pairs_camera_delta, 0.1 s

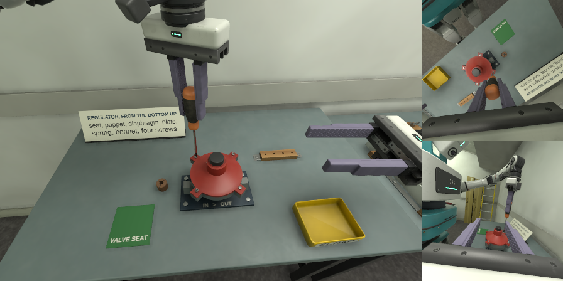R 201 12 335, -100 0 0, 0 -72 70, 71. L -39 -63 391, 1 70 72, -91 -29 29, 29. Base. Head 0 46. Camera 489, 0 -70 -72

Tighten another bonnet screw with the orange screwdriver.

R: position x=+0 y=+0 z=+0 rotation rx=+0.0 ry=-0.1 rz=+0.0 | L: position x=-1 y=-2 z=+0 rotation rx=+0.0 ry=-18.4 rz=-18.8 grip=-29 | base forward=+0 left=+0 turn_left=+0.0 | head pan=-0.1 tilt=-0.1
